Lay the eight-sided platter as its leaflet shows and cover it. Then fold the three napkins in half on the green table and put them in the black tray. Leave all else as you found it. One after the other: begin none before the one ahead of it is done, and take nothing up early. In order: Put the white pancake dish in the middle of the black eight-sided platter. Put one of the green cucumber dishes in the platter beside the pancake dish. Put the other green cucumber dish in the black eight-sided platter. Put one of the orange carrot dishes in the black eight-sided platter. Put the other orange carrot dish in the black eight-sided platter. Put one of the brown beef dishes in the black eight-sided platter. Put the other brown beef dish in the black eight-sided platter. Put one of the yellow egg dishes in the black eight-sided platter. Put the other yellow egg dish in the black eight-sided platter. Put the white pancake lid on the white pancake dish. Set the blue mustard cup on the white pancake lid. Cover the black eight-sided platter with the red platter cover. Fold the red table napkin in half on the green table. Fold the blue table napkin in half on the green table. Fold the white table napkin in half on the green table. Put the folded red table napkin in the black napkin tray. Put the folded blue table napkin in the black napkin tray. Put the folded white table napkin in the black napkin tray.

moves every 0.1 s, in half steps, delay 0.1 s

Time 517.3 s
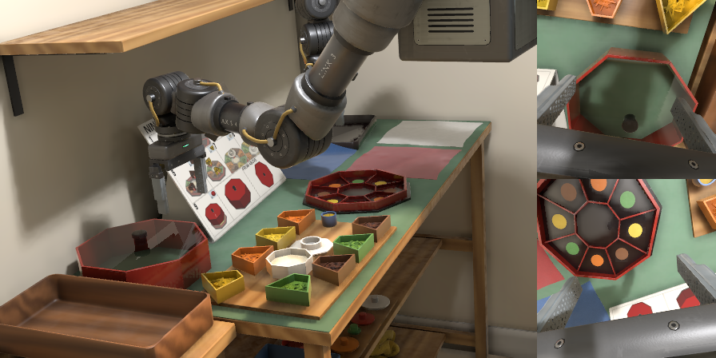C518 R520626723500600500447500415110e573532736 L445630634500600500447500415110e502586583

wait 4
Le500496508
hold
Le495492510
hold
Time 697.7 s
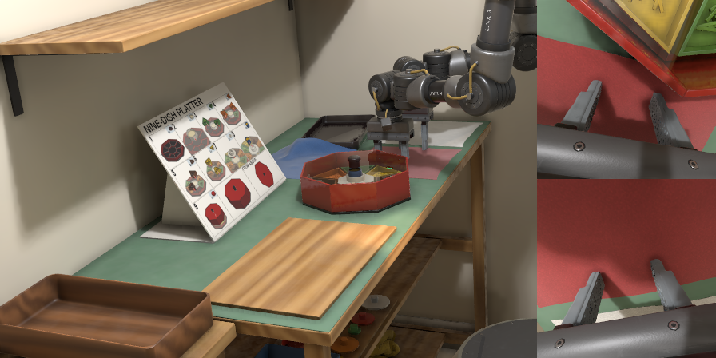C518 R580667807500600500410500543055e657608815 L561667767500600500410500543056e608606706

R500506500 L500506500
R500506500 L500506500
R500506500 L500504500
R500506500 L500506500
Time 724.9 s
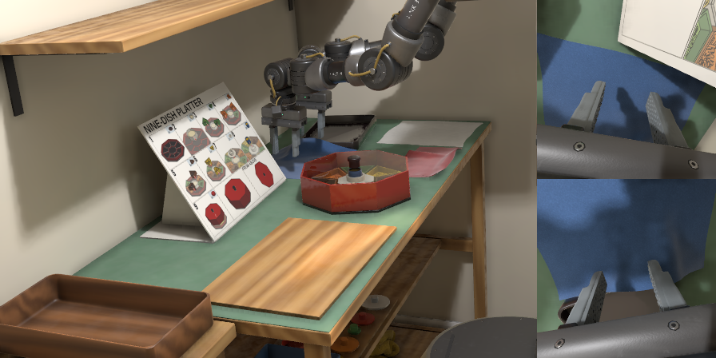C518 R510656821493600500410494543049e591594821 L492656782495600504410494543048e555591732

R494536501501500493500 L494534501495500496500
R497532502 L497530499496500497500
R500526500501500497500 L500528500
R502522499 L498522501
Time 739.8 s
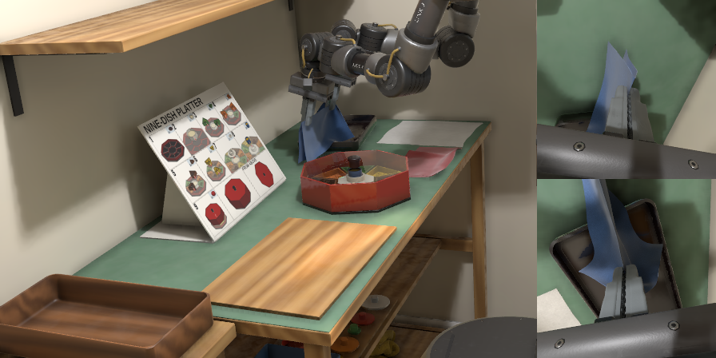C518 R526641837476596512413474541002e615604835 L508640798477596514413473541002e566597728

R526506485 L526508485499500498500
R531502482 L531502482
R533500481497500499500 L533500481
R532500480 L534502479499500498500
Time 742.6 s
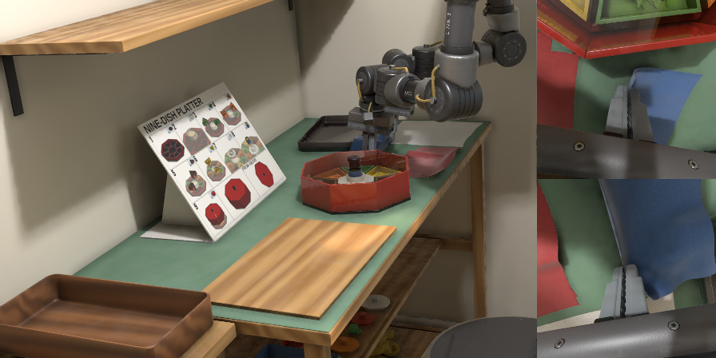C518 R565662815485599503411485543002e649607832 L546662776487599509411485542002e589607701

R521518488 L522518490499500498500
R520514491 L517514490499500498500
R517510493 L516510491
R511506496 L511506496
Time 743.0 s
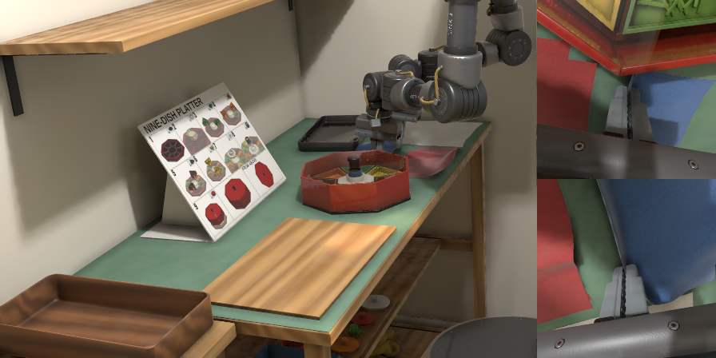C518 R569666812486599502411487543002e652606831 L551666774489599509411486543002e591607699

R507504496 L507504496
L503502498
hold
hold
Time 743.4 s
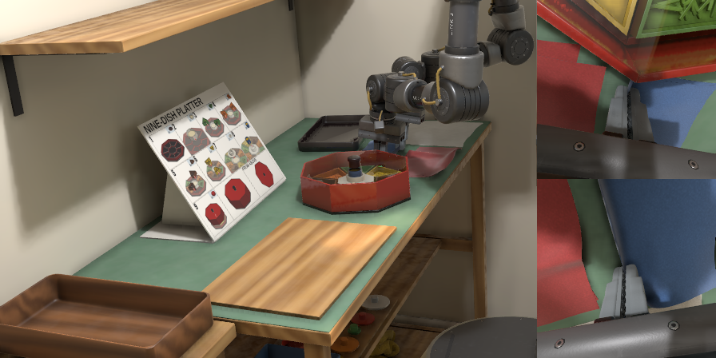C518 R571668811486599502411486543002e653606832 L553668773489599509411486543002e592607697

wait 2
R500500500500500500507 L500500500500500500510
R500498500502500499500 L500498500500500500507
R500498500502500499514 L500498500498500501513
R498498501503500498500
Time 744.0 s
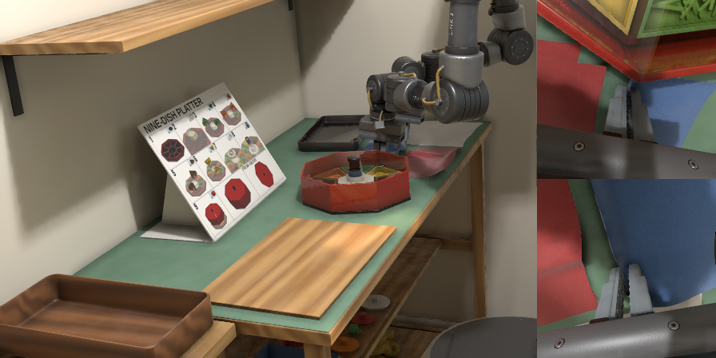C518 R571668811486599503411487543008e653606832 L553667773489599509411486543010e592607698

R500498500503500498508 L498498501498500501513
R500496500
R500492500502500499505 L499496498498500501505
R500486500503500501500 L499492498
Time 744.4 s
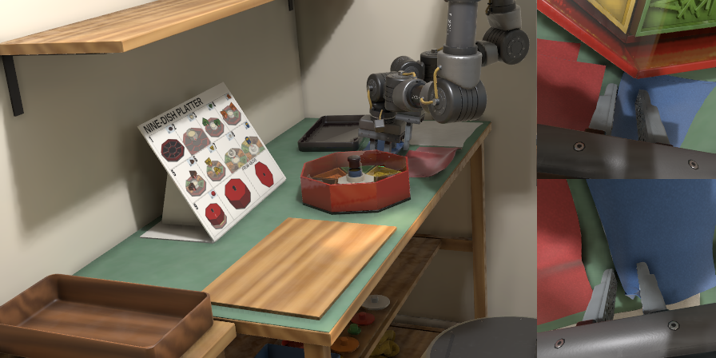C518 R571667812487599505411487543025e651606835 L553667773488599507411486543023e590607698

R500478500 L500486500
R501468502503498501500 L501480502
R499460503 L503472501501500502503
R492462509501494502500 L501466502499498503500
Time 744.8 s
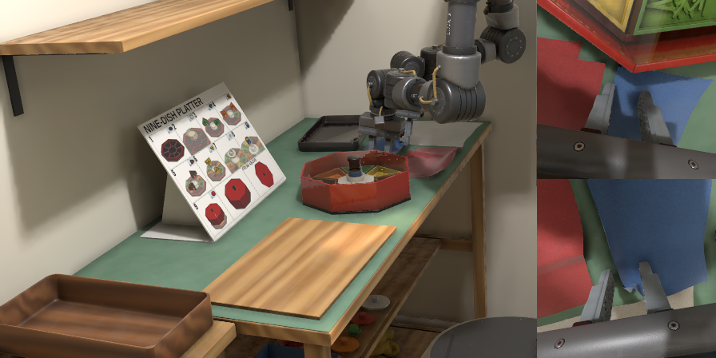C518 R571663812487599506410485542030e649606839 L553665773488599507411486543028e590607697

R482466517501490502506 L498462505499494503503
R470472528501484502500 L496464514501490502500
R457474538501480502510 L494468522501484502504
R451480544502476503500 L488472532502478503500
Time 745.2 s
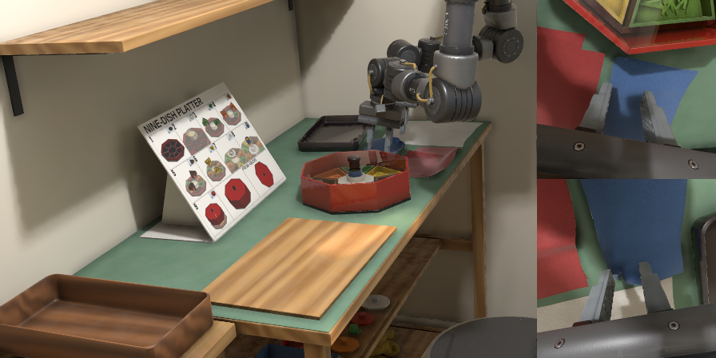C518 R568655815485599506408484536032e648606839 L553657774486599507409484539034e587607697

R448480546502474503504 L483474539502472503505
R448482546500474504500 L482476542500468504500e453490543
R449482545500474504503 L482476542500468504504e453488547
R453482543502476503500 L484478537499472503500e460488543
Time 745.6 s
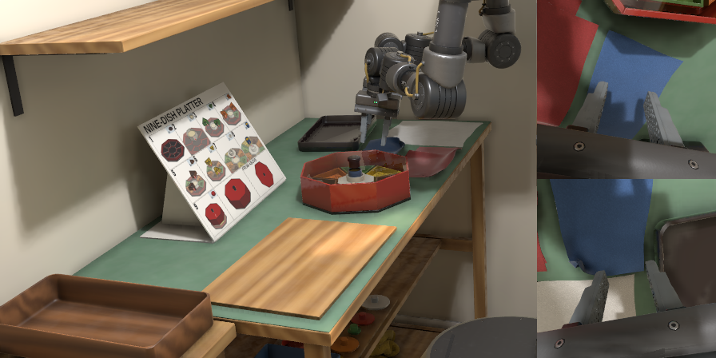C518 R557651824482598503404482519044e644607829 L550652781482598505404482522043e580606704

R459484537501480502500 L488482532501478502500
R469488527501484502500 L490488524501484502500
R481494515501490502500 L494492515501488502500
R492496507
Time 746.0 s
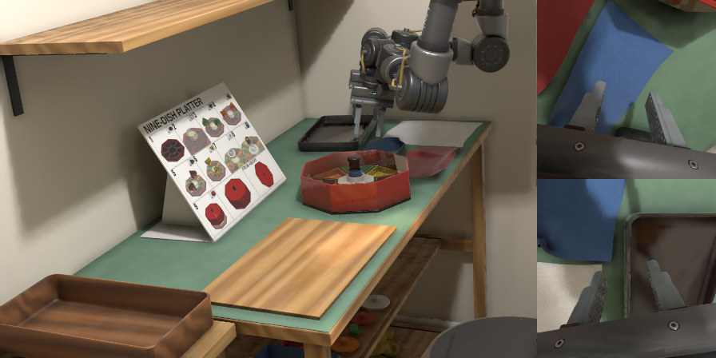C518 R549648832480598500402480504047e636608822 L547648788480598502402480505047e573604712

L501498502
hold
hold
B500500499
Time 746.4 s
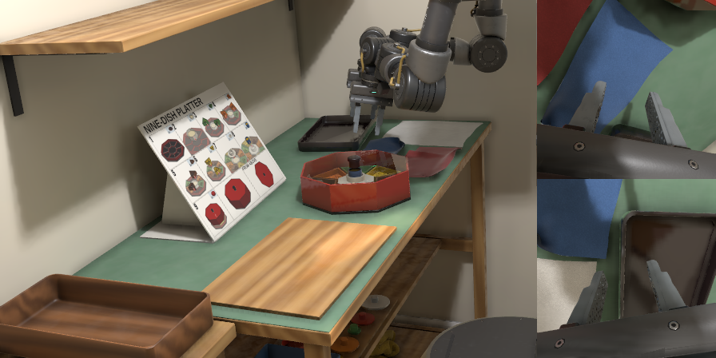C518 R548648832479598501402479502047e635608822 L547648789479598501402479502047e573603713

B498500491
B494500477
B489500459
R504498502 B485501445
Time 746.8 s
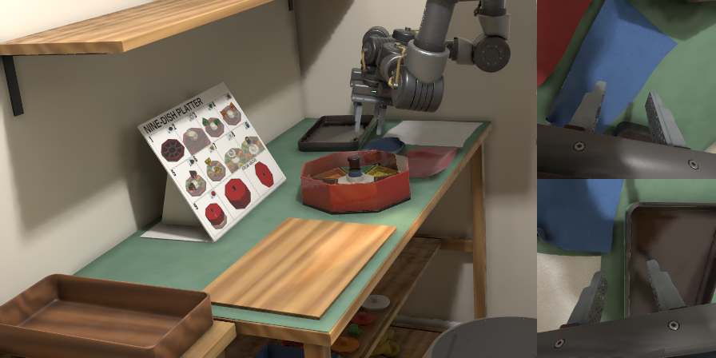C518 R552648835480598502402480507047e638608822 L549648792480598502402480506047e572603714

L506498501 B483501434
R504498502 B482501429
B481501429
L497500500 B482501431
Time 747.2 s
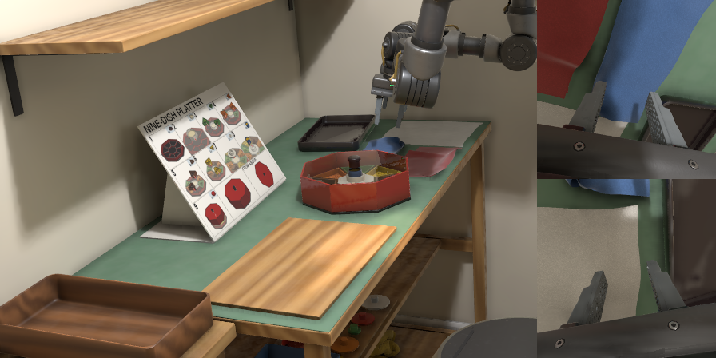C518 R576648847480598505405479525047e656608817 L565648805480598506405479525047e572603723

B484501439
B487501452
B491500467
R496502499 B496500485
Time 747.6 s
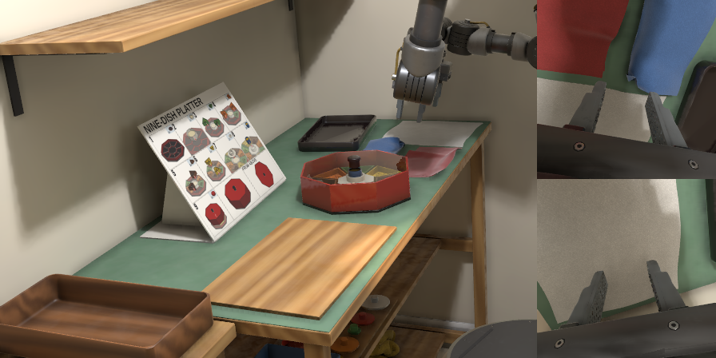C518 R596648853481598508410479539047e673608810 L579647813481598509410479539047e574603733

R494502498 L494502498
hold
hold
hold
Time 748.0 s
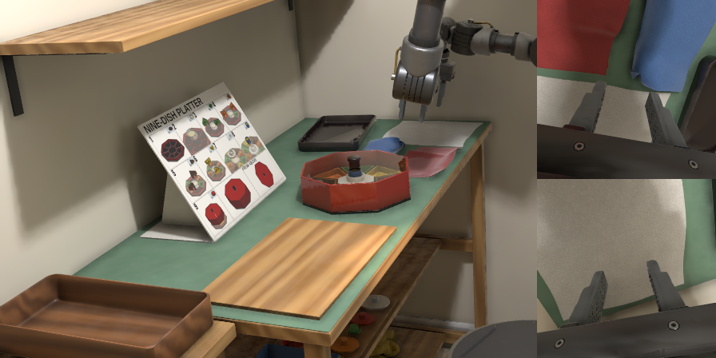C518 R599648853482598509411480541047e675608809 L580648814482598509411479541047e574603734

hold
hold
L500500500
R497500500
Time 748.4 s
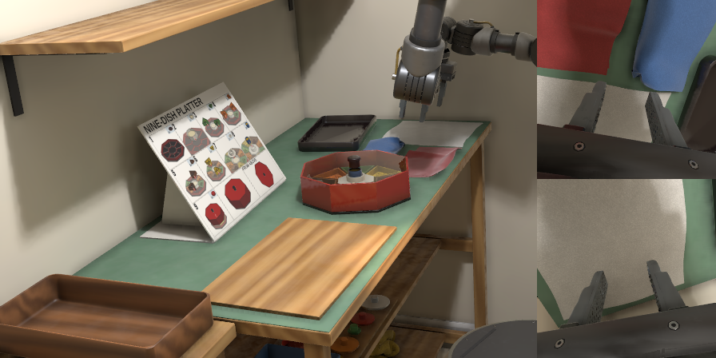C518 R599648853481598509411479541047e675608809 L581648813482598509411479541047e574603733

hold
hold
B503500498
B513500488
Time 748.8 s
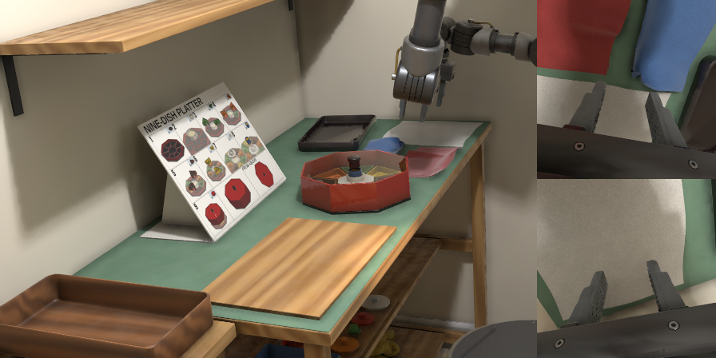C518 R599648853481598509411479541047e675608809 L581648814482598509411479541047e574603733

B525499477
R498504506 B530499472
B524500478
R498502503
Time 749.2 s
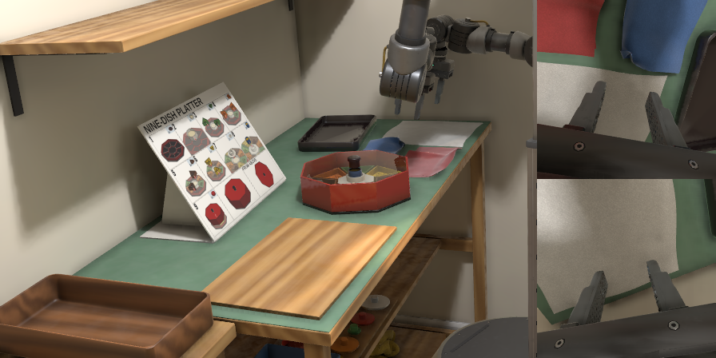C518 R599648863482598510414480547047e672608813 L578648824482598510414479547047e568603743

hold
hold
hold
R498502503
